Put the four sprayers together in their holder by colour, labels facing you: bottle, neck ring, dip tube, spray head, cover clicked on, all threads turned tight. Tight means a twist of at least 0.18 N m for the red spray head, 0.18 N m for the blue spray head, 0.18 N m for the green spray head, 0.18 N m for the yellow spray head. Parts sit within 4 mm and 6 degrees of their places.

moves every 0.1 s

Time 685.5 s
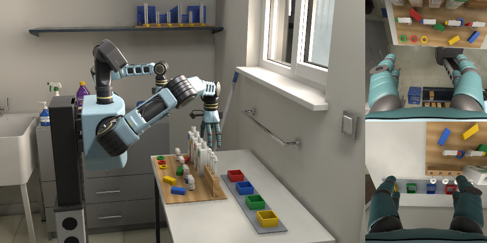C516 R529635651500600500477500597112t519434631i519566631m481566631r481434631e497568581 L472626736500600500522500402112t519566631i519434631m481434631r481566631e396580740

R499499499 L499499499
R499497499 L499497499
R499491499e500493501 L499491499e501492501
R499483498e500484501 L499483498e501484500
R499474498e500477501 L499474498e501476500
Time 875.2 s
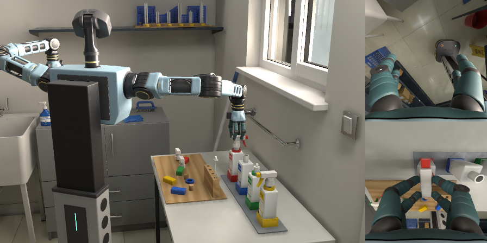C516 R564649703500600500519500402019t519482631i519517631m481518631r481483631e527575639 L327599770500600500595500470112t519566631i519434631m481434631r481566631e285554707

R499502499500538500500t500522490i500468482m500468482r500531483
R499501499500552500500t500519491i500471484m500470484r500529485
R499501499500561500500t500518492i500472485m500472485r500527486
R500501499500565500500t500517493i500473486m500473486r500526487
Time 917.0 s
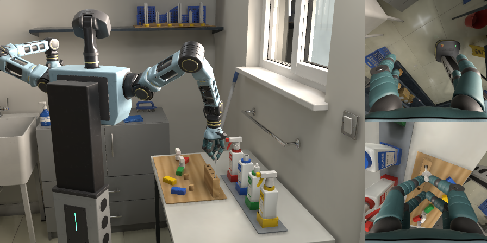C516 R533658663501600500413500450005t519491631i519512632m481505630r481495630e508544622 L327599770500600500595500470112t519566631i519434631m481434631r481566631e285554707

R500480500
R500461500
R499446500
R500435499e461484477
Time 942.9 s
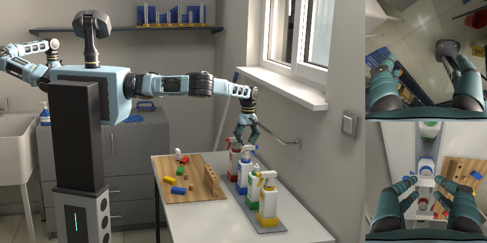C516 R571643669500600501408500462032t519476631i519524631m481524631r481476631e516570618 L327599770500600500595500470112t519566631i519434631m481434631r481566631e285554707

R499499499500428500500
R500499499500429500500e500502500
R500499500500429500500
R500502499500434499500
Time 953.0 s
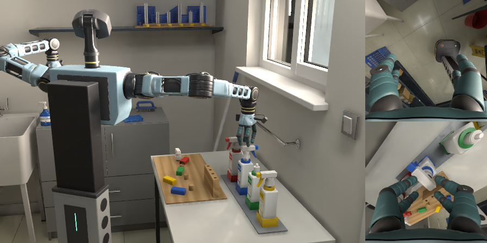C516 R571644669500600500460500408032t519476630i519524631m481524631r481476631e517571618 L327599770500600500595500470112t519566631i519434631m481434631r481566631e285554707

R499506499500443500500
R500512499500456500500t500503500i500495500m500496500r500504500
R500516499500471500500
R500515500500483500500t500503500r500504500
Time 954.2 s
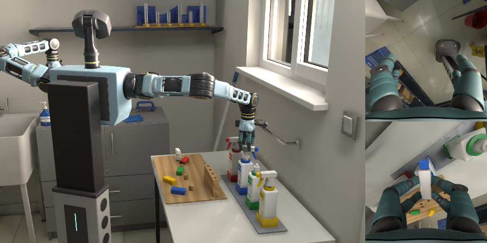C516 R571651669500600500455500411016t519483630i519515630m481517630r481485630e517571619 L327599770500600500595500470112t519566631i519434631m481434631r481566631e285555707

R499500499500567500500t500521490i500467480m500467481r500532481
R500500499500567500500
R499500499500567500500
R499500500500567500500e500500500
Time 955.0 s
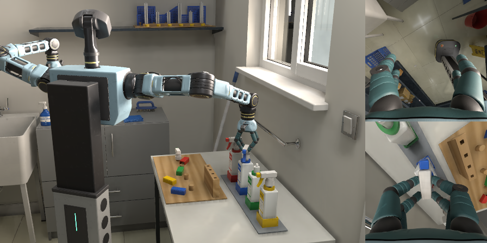C516 R571651669500600500411500545015t519483629i519515630m481517630r481485630e518570620 L327599770500600500595500470112t519566631i519434631m481434631r481566631e285554707

R499500499500566500500
R499500499500561500500
R500500499500553501500
R500499500500538501500t500511496i500482492m500482492r500517492
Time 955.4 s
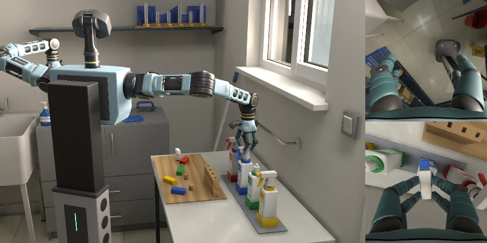C516 R571651669500600500463500593015t518483629i519515630m481517630r481485630e518570620 L327599770500600500595500470112t519566631i519434631m481434631r481566631e285554707

R500499500500522500500t501500500i500499500m500501500r500499500
R499499500500510500500t500498500i500502500m500502500r500498500
Rt500496500i500504500m500504500r500496500
R499500499
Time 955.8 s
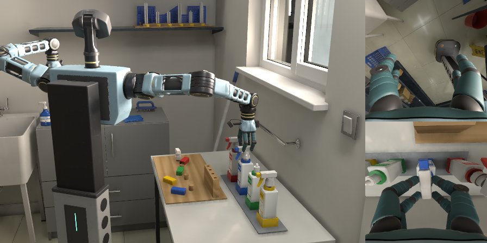C516 R571651669500600500482500598021t519480630i519517631m481519630r481482630e518569620 L327599770500600500595500470112t519566631i519434631m481434631r481566631e285554707

hold
hold
hold
R499492499500496500500
R499485499500490500500i500504500m500501500r500498500
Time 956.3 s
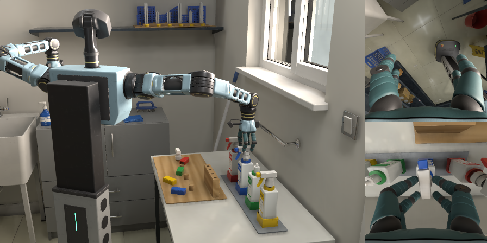C516 R571651669500600500481500598025t519478630i519519631m481521630r481480630e518569620 L327599770500600500595500470112t519566631i519434631m481434631r481566631e285554707

R499481499500479500500t500499501m500502501r500497501
R499482499500467500500i500504500r500497501e497502495
R499488500500452500500t500498501m500502501r500497501
R500494500501439500500
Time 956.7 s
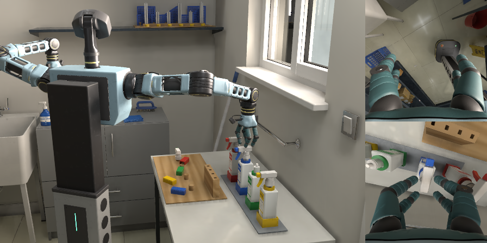C516 R571645669500600500450500586030t519477631i519523631m481523631r481477631e517569619 L327599770500600500595500470112t519566631i519434631m481434631r481566631e285555707

R500498499500431500500m500501500
R500499499500428500500
R499499499500427500500e500503499
R499499499500427500500
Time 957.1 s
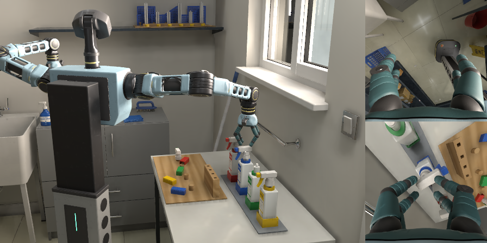C516 R571644669500600500402500522031t519476631i519524631m481524631r481476631e517569619 L327599770500600500595500470112t519566631i519434631m481434631r481566631e285555707

R499500499501427500500
R499500499501427500500e500503499
R499500500501427500500
R499499500500427499500
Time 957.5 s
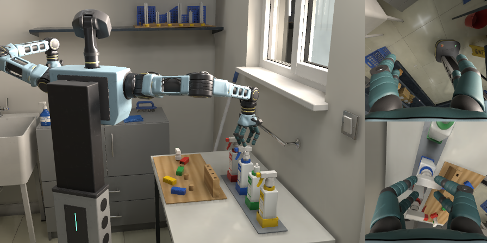C516 R571644669499600500419500441031t519476631i519524631m481524631r481476631e517570618 L327599770500600500595500470112t519566631i519434631m481434631r481566631e285554707

R499499499500427499500e500504499
R499500499500429500500
R499504499500437500500
R499510499500449500500t500504500i500496500m500495500r500505500
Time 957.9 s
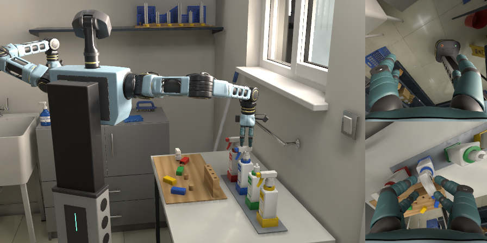C516 R571645669500600500489500401031t519476631i519524631m481524631r481476631e517571618 L327599770500600500595500470112t519566631i519434631m481434631r481566631e285555707

R499515499500464500500
R500517499501478500500t500504500i500496500m500495500r500505500
R500512499501489500500t500504500i500496500m500495500r500505500
R500506499500497500500t500500501i500499500m500499500r500501500
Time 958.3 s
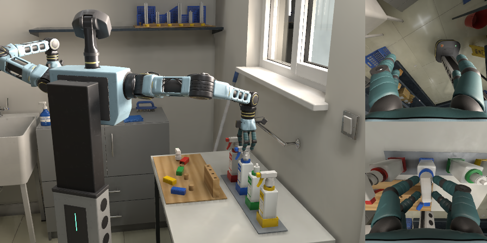C516 R571650669500600500523500403023t519481631i519519631m481519631r481481631e517572619 L327599770500600500595500470112t519566631i519434631m481434631r481566631e285555707

R499502499500511500500t500507498i500488497m500488496r500512496
R499502499500525500500t500516493i500476489m500475488r500525488
R499502500500543499500t500522489i500468482m500467481r500533481e500500500
R499501500500556500500t500519491i500473485m500470484r500529484
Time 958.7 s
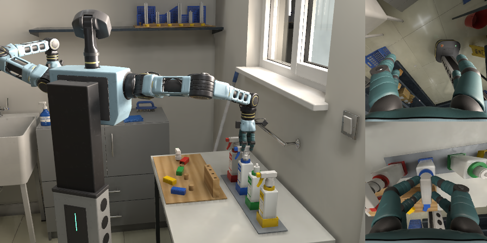C516 R571651669500600500500500400016t519483630i519515630m481517630r481485630e518571620 L327599770500600500595500470112t519566631i519434631m481434631r481566631e285555707

R499501500500564500500t500517492i500474486m500471485r500528485
R500500500500566500500i500473486e500500500
R500500500500567500500t500518492m500470484r500529484
R500501500500567500500i500472485
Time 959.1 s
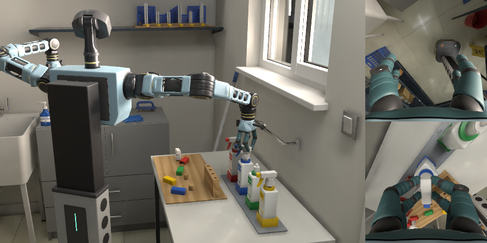C516 R571651669500600500431500427016t519484630i519515630m481516630r481485630e518571620 L327599770500600500595500470112t519566631i519434631m481434631r481566631e285555707

R499501499500567500500
R499501499500567500500e500500500
R499501499500567500500
R500501499500567500500
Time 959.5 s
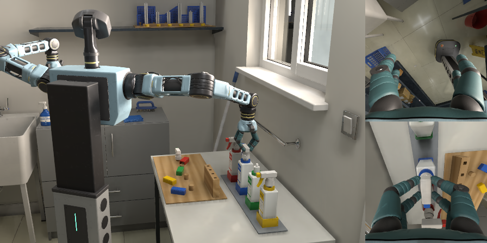C516 R571651669500600500400500497016t519484630i519515630m481516630r481485630e518571620 L327599770500600500595500470112t519566631i519434631m481434631r481566631e285555707

R500500499500567500500
R500501500500567501500e501501501
R499501500500567501500
R499500500500565501500
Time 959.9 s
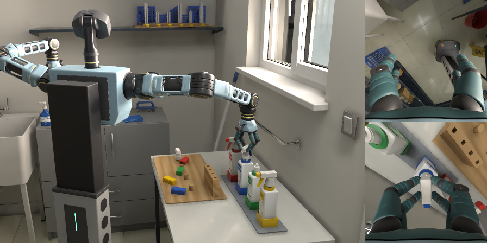C516 R571651669500600500427500569016t519484630i519515630m481516630r481485630e518570620 L327599770500600500595500470112t519566631i519434631m481434631r481566631e285554707

R499501499499557500500
R500500499499546500500t500514495i500478490m500476489r500523489
R500500499500529500500t500505498i500492497m500491497r500508497
R500500500500515500500t500499500i500501500m500501500r500499500
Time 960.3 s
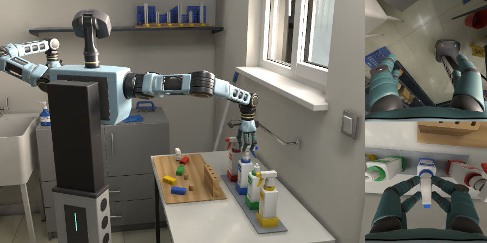C516 R571651669500600500477500597016t519483630i519516630m481517630r481484630e518569620 L327599770500600500595500470112t519566631i519434631m481434631r481566631e285554707

Rt500497500i500503500m500503500r500497500
Rt500496500i500504500m500504500r500496500
hold
R499500499
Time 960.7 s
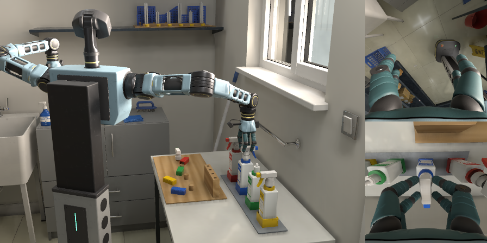C516 R571651669500600500482500598024t519479630i519519630m481520630r481480630e518569621 L327599770500600500595500470112t519566631i519434631m481434631r481566631e285554707

hold
Ri500502500m500501500r500498500
R499495499500498500500t500499500i500503500m500502500r500497500
R499489499500495500500t500498501i500503501
R499483499501486500500r500498501
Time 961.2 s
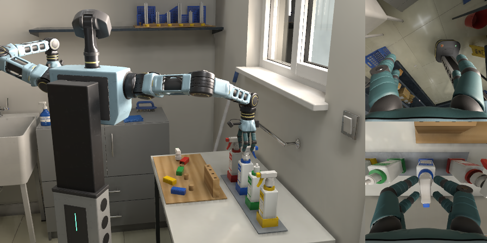C516 R571650669500600500479500598028t519478630i519522630m481522631r481478630e518569620 L327599770500600500595500470112t519566631i519434631m481434631r481566631e285554707

R499482499501475500500i500502501m500501501e497501495
R499485500500460500500e498504496
R500491500500445500500
R500496499500435500500m500501500
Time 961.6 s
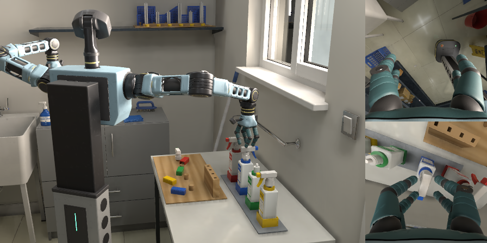C516 R571645669500600500443500582031t519476631i519524631m481524631r481476631e517570619 L327599770500600500595500470112t519566631i519434631m481434631r481566631e285555707

R500499499500429500500
R499500499500428500500
R499500499500427500500e500504499
R499499499500428500500
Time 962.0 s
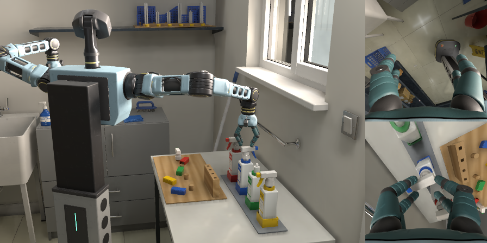C516 R571645669500600500401500513031t519476631i519524631m481524631r481476631e517570619 L327599770500600500595500470112t519566631i519434631m481434631r481566631e285555707

R499499499500427500500
R499499500500428500500
R499500500501427500500e500504499
R499500500501427500500
